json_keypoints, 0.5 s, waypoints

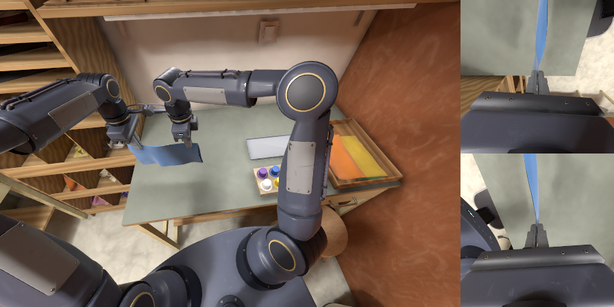R 462 -21 215, 1 0 -100, 96 -28 1, 2. L 512 150 216, 0 0 -100, -96 28 0, 2. Base. Camera 43 -25 675, 57 -21 -80, -34 -94 0
{"right": {"points": [461.2, -21.2, 334.8, 451.6, -17.6, 214.8, 472.8, -23.8, 214.9]}, "left": {"points": [512.4, 149.8, 335.5, 501.8, 153.1, 215.5, 523.1, 146.9, 215.5]}, "base": [0.0, 0.0, 0.000]}

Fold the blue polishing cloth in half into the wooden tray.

{"right": {"points": [461.5, -21.3, 334.8, 452.4, -17.9, 214.8, 472.0, -23.6, 214.9]}, "left": {"points": [512.4, 149.8, 335.5, 502.7, 152.9, 215.5, 522.2, 147.2, 215.5]}, "base": [-2.1, -2.1, -0.036]}
